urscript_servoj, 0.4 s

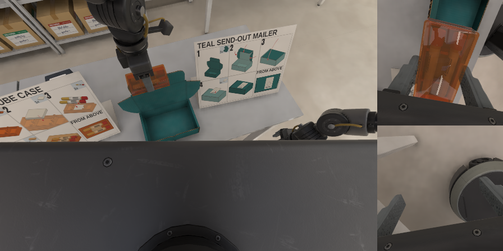R joints 58 66 -118 113 -37 -32 34, 264 -427 750, 0 0 -100, -100 0 0, 110. L joints 117 17 -109 128 -66 13 -52, 402 121 1095, 1 0 -100, -95 -31 -1, 58. Torso joints 821. Base. Camera 104 0 1489, 35 0 -94, -1 -100 0
servoj([1.0038, 1.1594, -2.0618, 1.9693, -0.6437, -0.5501, 0.5954]) # right
rq_move(0) # right
servoj([2.0392, 0.2999, -1.9059, 2.2382, -1.1510, 0.2294, -0.9137]) # left
rq_move(120) # left
set_torso([0.821])
set_base([0.000, 0.000, 0.0000])

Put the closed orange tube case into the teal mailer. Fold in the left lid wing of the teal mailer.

servoj([1.0034, 1.1579, -2.0618, 1.9677, -0.6436, -0.5498, 0.5957]) # right
servoj([1.8669, 0.1110, -1.9384, 2.3249, -1.1280, -0.0060, -0.6679]) # left
rq_move(143) # left
set_base([0.000, 0.000, -0.0001])
